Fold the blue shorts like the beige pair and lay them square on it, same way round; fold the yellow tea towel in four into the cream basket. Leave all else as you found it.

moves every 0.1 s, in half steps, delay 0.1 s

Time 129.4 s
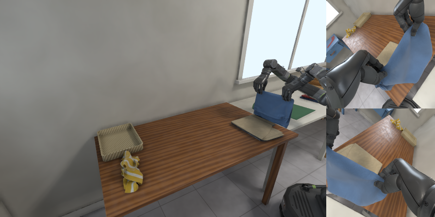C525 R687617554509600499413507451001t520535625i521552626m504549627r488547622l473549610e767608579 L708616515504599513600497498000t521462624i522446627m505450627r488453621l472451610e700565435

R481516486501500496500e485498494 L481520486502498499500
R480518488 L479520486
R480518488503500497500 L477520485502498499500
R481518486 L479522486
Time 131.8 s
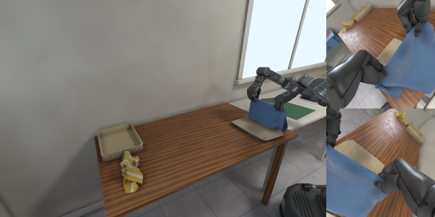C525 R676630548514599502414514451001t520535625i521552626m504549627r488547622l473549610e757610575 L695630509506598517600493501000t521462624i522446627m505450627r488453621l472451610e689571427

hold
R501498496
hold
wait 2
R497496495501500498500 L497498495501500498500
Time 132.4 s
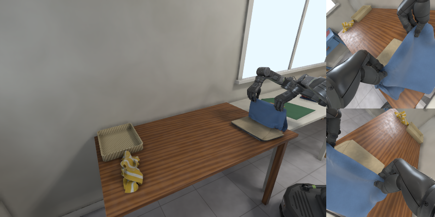C525 R676630548514599502414514451001t520535625i521552626m504549627r488547622l473549610e757610575 L695630509506598517600493501000t521462624i521446627m505450627r488453621l472451610e689571427

R491498494 L493500494
R486500490 L488502491
R484502489501500498500 L484502489501500498500
R481502486503500497500 L479502486
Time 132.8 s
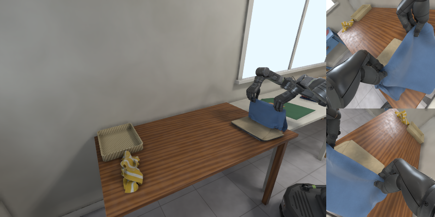C525 R674630547515599502414514451001t520535625i521552626m504549627r488547622l473549610e755610574 L693630508507598518600492501000t521462624i521446627m505450627r488453621l472451610e688572426

R477504485504500495500 L477504485502498499500
R472506482 L474506482503498497500
R470508481503498497500 L470508481
R468510481504498495500 L468510481501498496500
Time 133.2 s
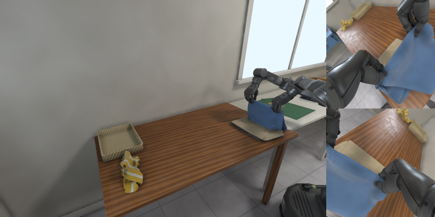C525 R669632545518598504414518451001t520535625i521552626m504549627r488547622l473549610e750609571 L688632506509598519600490502000t521462624i521446627m505450627r488453621l472451610e685573422

R470512481504500493500 L470512481501498496500
R470514481504500495500i497472485 L471514484502500494500
R471514484504500495500 L471516484504500495500
R471516484504500495500 L471518484504500495500
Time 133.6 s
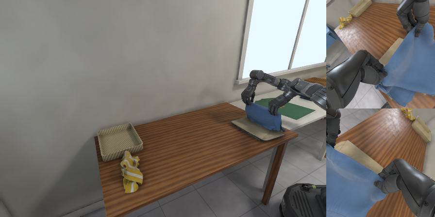C525 R663635542522597506416522451001t520535625i521552626m504549627r488547622l473549610e743609566 L682635503512597520599487502000t521462624i521446627m505450627r488453621l472451610e681576418

R472518482504500495500e467494470 L472520482502500494500
R474520482504500495500 L474520482502500494500
R474520482504500495500 L473520484502498494500
R475522485504500493500 L475522485e488516484
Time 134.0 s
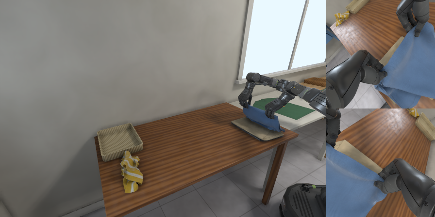C525 R657639539526596508417527452001t520535625i521553626m504549627r488547622l473549610e737608561 L676639500516596521599484502000t521462624i521446627m505450627r488453621l472451610e677580413

R475522485504500495500 L475524485501500496500e488516482
R477522485504500495500 L475524485503500497500
R477524485504500495500 L475524485503500497500
R477526485504498495500 L475526485501500496500
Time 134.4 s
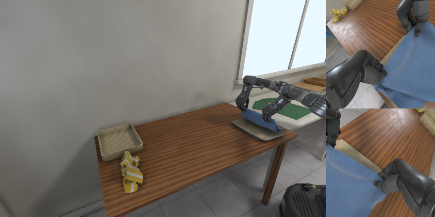C525 R652644536530595511418531452001t520535625i521553626m504549627r488547622l473549610e731610555 L671644497518596523598481502000t521462624i521446627m505450627r488453621l472451610e674583410

R477526485504498495500 L477528485501500496500
R478526488504500495500 L478528488503498497500
R478528488504500495500 L478530488503498497500
R480528488504500495500 L480530488
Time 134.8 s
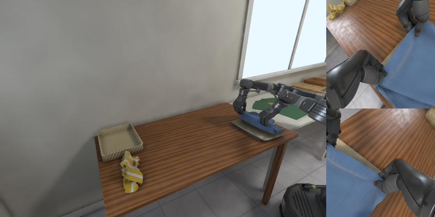C525 R647650534534593513420536453001t521536625i521553627m504549627r488547622l473549610e725611548 L666650495521595524598478502000t521462624i521446627m505450627r488453621l472451610e672588406

R481530486503500497500 L479530486501498496500
R482530489503500497500 L482528489
R484530489503500497500 L482530489503500497500e492518492
R486528490503500497500 L486530492502500499500
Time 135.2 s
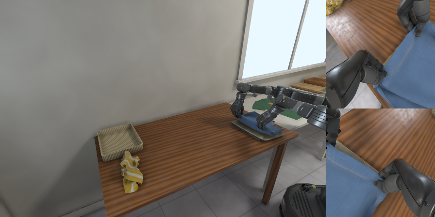C525 R643656532537592515421539453001t521536625i521553627m504549627r488547622l473549610e720614541 L662656493523594525597476503000t521462624i521446627m505450627r488453621l472451610e669592403

R488528491 L488528491
R491528494 L491526494
R495522496 L493520496
R499516498 L497516497
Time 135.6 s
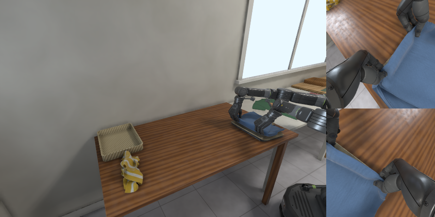C525 R640662531538591516421541454001t522536625i521554627m504549627r488547622l473549610e717616533 L660662492523594526597475503000t521462624i521446627m505450627r488453621l472451610e668595402

R499512496 L499512498
R501508498
hold
L502500501
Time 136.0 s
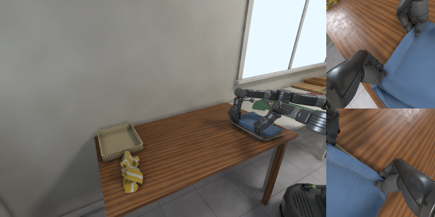C525 R639664530538591516421541454001t522536625i521554627m504550627r488547622l473549610e715617531 L659664491523594526597475503000t522462624i521446627m505450627r488453621l472451610e668597402

R504500501
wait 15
L499500498
R506502500 L495500495
R506504500 L493502494
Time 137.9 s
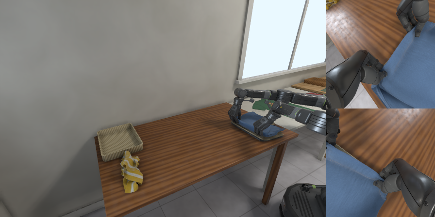C525 R639664530538591516421541453001t522536625i521554627m504550627r488547622l473549610e715617531 L659664491523594526597475503000t522462624i521446627m505450627r488453621l472451610e668597401

L493502494
L495502496
hold
hold
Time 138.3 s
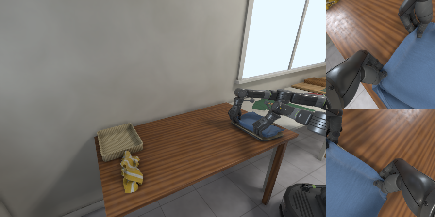C525 R640664530538591516421540453001t522536625i521554627m504550627r488547622l473549610e716618532 L657665490523594526597475502000t522462624i521446627m505451627r488453621l472451610e667598400

hold
Rt500543476i497471485m501485491 Lt500461478i496530485r500499500
Rt498530486i498483492m500496495r499509502l498507501 Lt497473487i498517492m500504495r499491502l498492501
Rt494500498i500508499m499517499r499521502l497522502 Lt494502499i500493499m499483499r499479502l497480502
Rt494476500i501525499m500527500r500530501l499531500 Lt493525501i500475499m499467501r499470501l500468500
R506500502499500502500t495471501i503522499m501528499r500526498l501525499 L502498501499500502500t493531501m500473500r501479499
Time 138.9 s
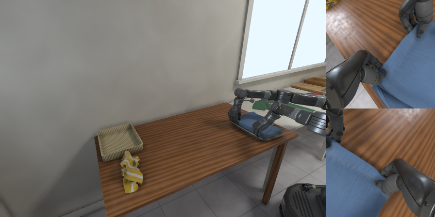C525 R640665530538591516421541453008t519537623i519561626m503560626r487562624l470564612e716618532 L657665490523594526597475503006t520462623i520440627m504441626r487438623l469436611e667598400

Rt497473500i502521498m501517499r501515498l502513498 Lt495530500i500478498m500484499
Rt499491499i501508499l502506498 Lt498512499i500492499m500495498r501493499l502494499
R504496499499500502500t500499500i500502500l501503499 L504496499499498502500t500501500l501497499
R504496499497500503500t500503500r500501500 L502496499499498504500t501496500i500501500
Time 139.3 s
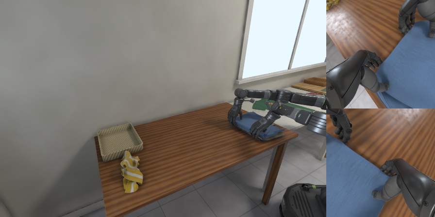C525 R640665530537592515421540453059t515509624i522583625m504582625r487582622l472584609e717618534 L657665490523594526597476503061t514493624i521416625m504418625r488420622l472416610e667597400

R504496501 L502494501i500501500
R506494502496500505500 L502492501499500504500
R504492499498500508500 L502492501498500506500
R506488500497502512500 L504488499498498506500
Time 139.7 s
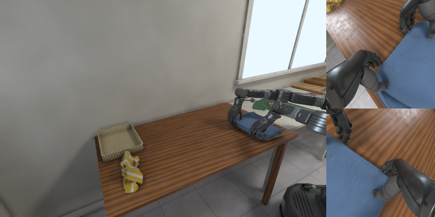C525 R640664530534593514420537453056t515511624i521582625m504583625r487583622l472585609e718618536 L657664490520595525598478504057t515489624i521417625m504418625r488418622l472415609e668597401

R506484500497502512500 L504486499498498506500
R506480502494502513500 L504480499498500508500
R506476500494500513500 L504478499495502509500
R510470503494502515500e526492542 L507470498495504509500
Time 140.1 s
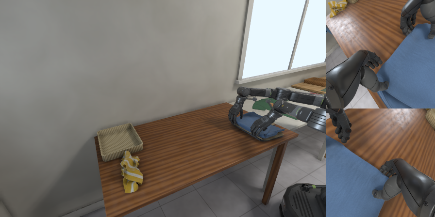C525 R640661530527596511417529453056t515511624i521582625m504583625r487583622l472585609e722618544 L657661490516596524598483504057t515489624i521417625m504418625r488418622l472415609e668595402

R515462504496502515500 L511464497495506511500e513472506
R521456508495504517500 L516458496494506513500
R523452506493504517500 L518452495494506513500
R527456507494504515500 L521456493495508511500
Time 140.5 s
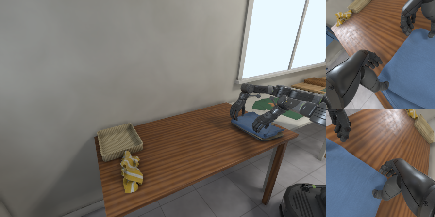C525 R642654531516598508413518453056t515511624i521582625m504583625r487583622l472585609e728616554 L659654489509598520600491501057t515489624i521417625m504418625r488418622l472415609e671590402

R529464508496504514500 L521462493495510511500
R530472510497504510500 L522468494495512509500
R534476513 L522472494498512508500
R541476515497502503500 L524472494498514506500
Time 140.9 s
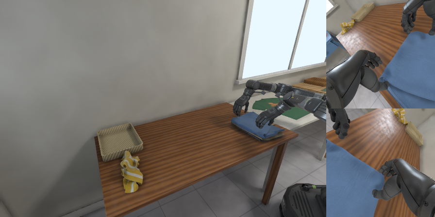C525 R647648533508600505411510455056t515511624i521582625m504583625r487583622l472585609e736615562 L663648488503599516600498495057t515489624i521417625m504418625r488418622l472415609e673585402

R550478516497504503500 L528472495498514506500
R555478517497504503500 L534474497496514505500
R561480521499504504500e555494536 L536474497496514505500e511480497
R566480524499502504500 L538476498496516505500e511480497
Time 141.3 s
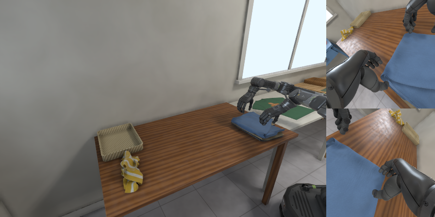C525 R657644536506600503410507457056t515511624i521582625m504583625r487583622l472585609e744615569 L668643487501599515599501486057t515489624i521417625m504418625r488418622l472415609e675582400

R572482526497502503500 L540476496498516506500e511482497
R576484527498504501500 L544480498499514504500e510486501
R579486528498504501500 L544482498499514504500
R582488526499504504500 L546484498496514505500
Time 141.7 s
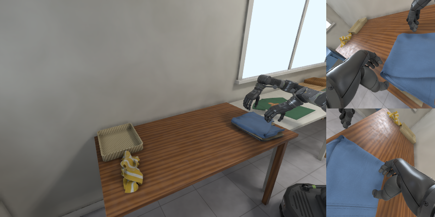C525 R670641542504600502409504459056t515511624i521582625m504583625r487583622l472585609e758615576 L676639487499599513597504476057t515489624i521417625m504418625r488418622l472415609e677578399

R580490526 L544484498496514505500
R574490524499502502500 L542488499497512503500
R568494523498502501500 L538490498499510504500
R559496520 L532494498499508504500
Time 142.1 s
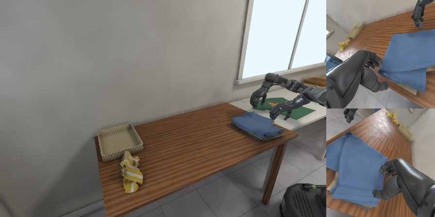C525 R686639547501600501408501461056t515511624i521582625m504583625r487583622l472585609e773617582 L684636487497599512594507467057t515489624i521417625m504418625r488418622l472415609e679575400

R550496516 L527494499499506502500
R538496512500502500500 L521496498500506500500
R529498508 L518496496500504500500
R518498503
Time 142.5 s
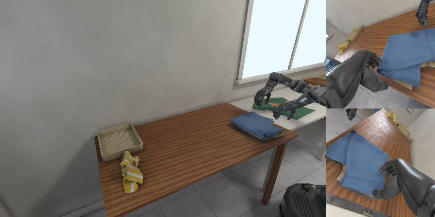C525 R695639551500600500407500462056t515511624i521582625m504583625r487583622l472585609e784618584 L689635487496599511592508463057t515489624i521417625m504418625r488418622l472415609e681574402

hold
R502496499
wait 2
R501498498
hold
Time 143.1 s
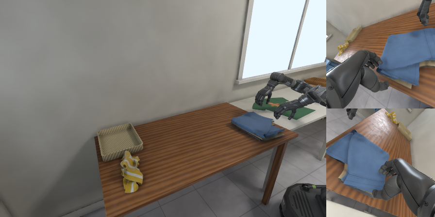C525 R696639551500600500407500462056t515511624i521582625m504583625r487583622l472585609e786619584 L690635487496599511592508462057t515489624i521417625m504418625r488418622l472415609e681574402

B501502500
B503505499
B505510497
B507514496
B508519495
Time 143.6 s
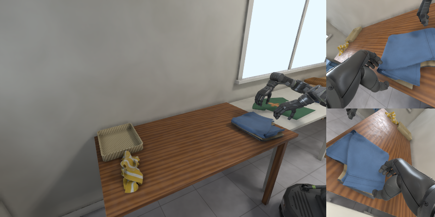C525 R695639550500600500407500462056t515511624i521582625m504583625r487583622l472585609e785619583 L689635486496599511592508462057t515489624i521417625m504418625r488418622l472415609e679574401

B510522494
B512526493
L502498499 B515530492
B516534491
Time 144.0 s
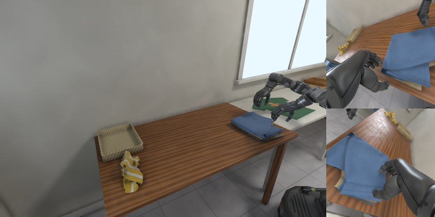C525 R689639545500600500407500464056t515511624i521582625m504583625r487583622l472585609e780619576 L682635481496599511591508460057t515489624i521417625m504418625r488418622l472415609e671574396

B518537490
B520541489
B521544488
B523547487
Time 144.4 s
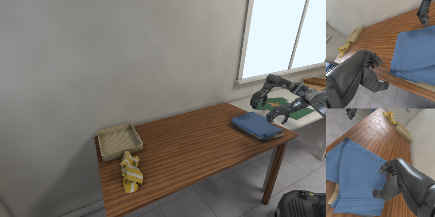C525 R679639538500600500406500467056t515511624i521582625m504583625r487583622l472585609e770619566 L670635474496599511590508458057t515489624i521417625m504418625r488418622l472415609e656574389

B524550487
B526553486
B527556485
B529558484
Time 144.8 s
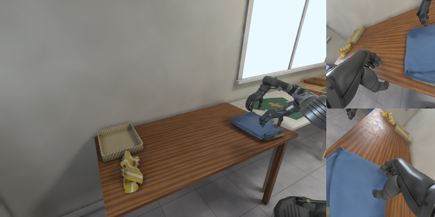C525 R665639527500600500404500470056t515511624i521582625m504583625r487583622l472585609e757619552 L653635464497599512589508454057t515489624i521417625m504418625r488418622l472415609e636574380

B530561483
B530562483
B531564483
B532566482
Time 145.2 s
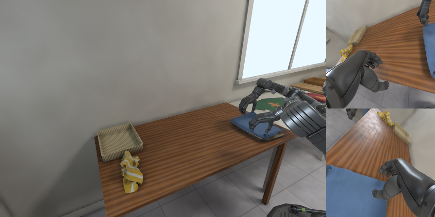C525 R647639516500600500403500475056t515511624i521582625m504583625r487583622l472585609e741619536 L632635453497599512586508450057t515489624i521417625m504418625r488418622l472415609e612574370

B533567482
B533568481
B534570481
B534569481
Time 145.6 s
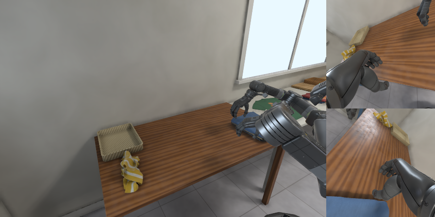C525 R627639504500600500402500480056t515511624i521582625m504583625r487583622l472585609e721619519 L609635442498599512584508446057t515489624i521417625m504418625r488418622l472415609e583574360

B535570481
B535570481
B535571481
B535571481
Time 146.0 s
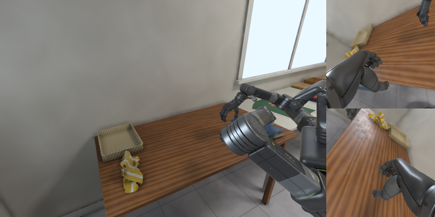C525 R605639492500600500401500486056t515511624i521582625m504583625r487583622l472585609e700619503 L583635432499599512580508441057t515489624i521417625m504418625r488418622l472415609e554574352

B534571481
B533570481
B534569481
B533566482
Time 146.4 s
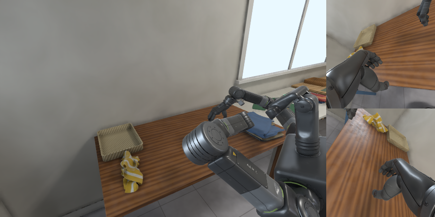C525 R582639482500600500400500491056t515511624i521582625m504583625r487583622l472585609e677619487 L557635423499599512577508437057t515489624i521417625m504418625r488418622l472415609e523574344

B532566482
B531564483
B531563483
B529560484
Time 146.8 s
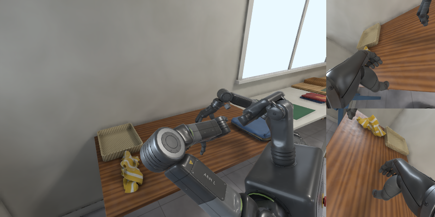C525 R560639474500600500400500496056t515511624i521582625m504583625r487583622l472585609e656619473 L532635416500599512574508433057t515489624i521417625m504418625r488418622l472415609e494574339

B528557484
B527555485
B525552486
B524550487
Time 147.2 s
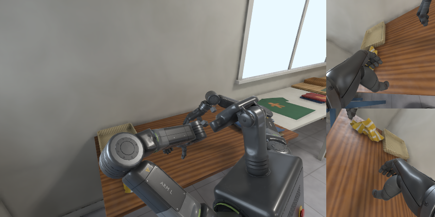C525 R540639467500600500400500501056t515511624i521582625m504583625r487583622l472585609e636619463 L510635411501599512570508429057t515489624i521417625m504418625r488418622l472415609e468573336

B523547487
B521544488
B519541489
B518536490
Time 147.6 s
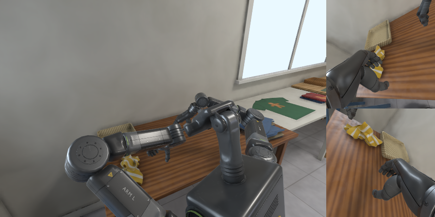C525 R524639463500600500400500505056t515511624i521582625m504583625r487583622l472585609e620619454 L491635407501599512568508427057t515489624i521417625m504418625r488418622l472415609e447573334

B516533491
B514529492
B512526493
B510522494
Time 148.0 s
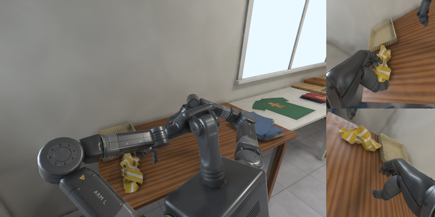C525 R512639460500600500400501507056t515511624i521582625m504583625r487583622l472585609e608619449 L478635405501599512566508425057t515489624i521417625m504418625r488418622l472415609e432573333

B508518495
B507513497
B505509498
B502505499
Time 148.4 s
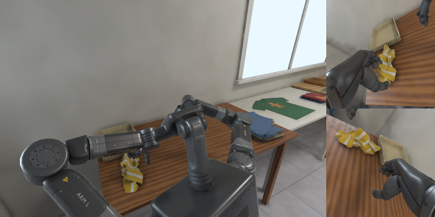C525 R506639458501600500400501509056t515511624i521582625m504583625r487583622l472585609e601619446 L471635404502599512565508424057t515489624i521417625m504418625r488418622l472415609e424573333

hold
hold
hold
hold
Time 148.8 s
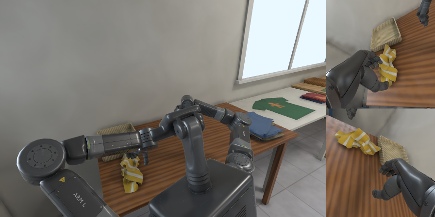C525 R505639458500600500400500509056t515511624i521582625m504583625r487583622l472585609e600619446 L470635404501599512565508424057t515489624i521417625m504418625r488418622l472415609e423573333

hold
hold
hold
hold
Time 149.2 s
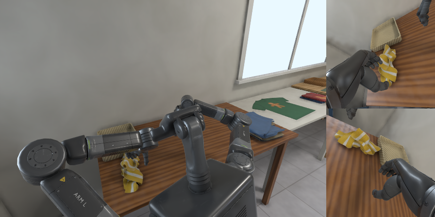C525 R505639458500600500400500509056t515511624i521582625m504583625r487583622l472585609e600619446 L470635404501599512565508424057t515489624i521417625m504418625r488418622l472415609e423574333

R491496487501504502500 L489496495
R478496475503510505500 L477494494498498499500
R461496460504516509500 L458492488
R450496449503522511500 L445490487496496501500
